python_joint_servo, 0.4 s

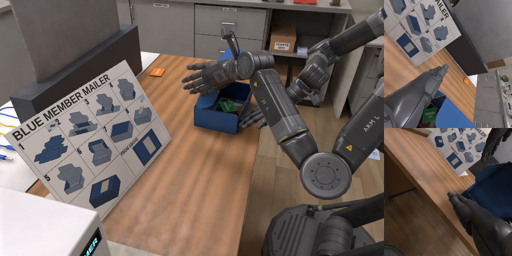R joints 45 8 -86 110 13 -84 65, 311 115 28, 0 0 -100, 87 50 0, 28, tips 56 104 75, 27 144 97, 4 151 105, -17 144 98, -40 123 85. L joints 22 42 -16 120 43 -60 122, 516 180 247, 48 -86 -19, -67 -50 55, 30, tips 56 -104 75, 27 -144 96, 4 -153 102, -18 -145 97, -40 -123 85. Torso joints 379. Base. Camera 142 959 637, 40 -70 -59, -87 -49 0
right.servo_j([0.791, 0.148, -1.506, 1.919, 0.232, -1.474, 1.126])
right.gripper.move(0.028)
right.move_thumb(0.056, 0.104, 0.075)
right.move_index(0.027, 0.144, 0.097)
right.move_middle(0.004, 0.151, 0.105)
right.move_ring(-0.017, 0.144, 0.098)
right.move_little(-0.040, 0.123, 0.085)
left.servo_j([0.380, 0.727, -0.279, 2.100, 0.758, -1.055, 2.129])
left.gripper.move(0.030)
left.move_thumb(0.056, -0.104, 0.075)
left.move_index(0.027, -0.144, 0.096)
left.move_middle(0.004, -0.153, 0.102)
left.move_ring(-0.018, -0.145, 0.097)
left.move_little(-0.040, -0.123, 0.085)
torso.move(0.379)
base.move(0.000, 0.000, 0.000)

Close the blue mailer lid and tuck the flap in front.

right.servo_j([0.775, 0.163, -1.515, 1.980, 0.213, -1.515, 1.142])
right.gripper.move(0.030)
right.move_middle(0.004, 0.154, 0.101)
right.move_ring(-0.017, 0.144, 0.097)
right.move_little(-0.040, 0.122, 0.086)
left.move_thumb(0.055, -0.104, 0.075)
left.move_index(0.027, -0.145, 0.096)
left.move_middle(0.004, -0.153, 0.101)
left.move_little(-0.039, -0.122, 0.086)
